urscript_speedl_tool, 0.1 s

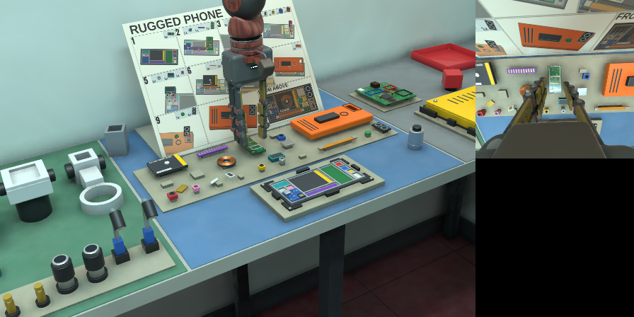R -1 498 1011, 1 100 -1, 88 0 47, 39. Camera 545, -3 48 87, 100 6 0

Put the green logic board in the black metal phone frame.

speedl(in_tool([0.017, 0.007, 0.024, 0.00, 0.00, 0.00]), a=5)
rq_move(180)
